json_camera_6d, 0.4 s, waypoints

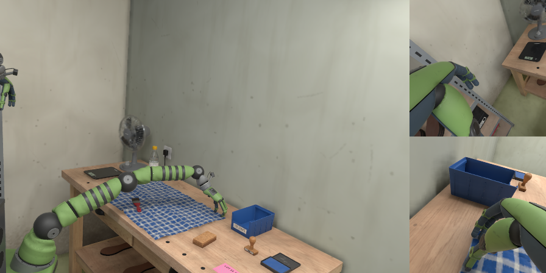R 75 412 1875, 15 89 43, 67 23 -71, 40, tips 15 13 147, 23 68 144, 6 69 144. L -962 -149 1665, -10 97 21, 19 23 -95, 118, tips 15 27 141, 23 -110 144, 6 -110 144. Camera 816, 10 -97 -21
{"right": {"position": [0.075, 0.412, 1.875], "rotation": [0.729, -0.389, 0.564, 0.669, 0.227, -0.708], "gripper": 0.040, "thumb": [0.015, 0.013, 0.147], "index": [0.023, 0.068, 0.144], "middle": [0.006, 0.069, 0.144]}, "left": {"position": [-0.962, -0.149, 1.665], "rotation": [0.976, 0.054, 0.210, 0.193, 0.228, -0.954], "gripper": 0.118, "thumb": [0.015, 0.027, 0.141], "index": [0.023, -0.110, 0.144], "middle": [0.006, -0.110, 0.144]}}

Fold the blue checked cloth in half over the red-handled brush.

{"right": {"position": [0.075, 0.419, 1.877], "rotation": [0.730, -0.380, 0.568, 0.669, 0.230, -0.706], "gripper": 0.040, "thumb": [0.015, 0.014, 0.147], "index": [0.023, 0.066, 0.144], "middle": [0.006, 0.068, 0.144]}, "left": {"position": [-0.962, -0.149, 1.665], "rotation": [0.976, 0.053, 0.211, 0.193, 0.229, -0.954], "gripper": 0.118, "thumb": [0.015, 0.027, 0.141], "index": [0.023, -0.110, 0.144], "middle": [0.006, -0.110, 0.144]}}
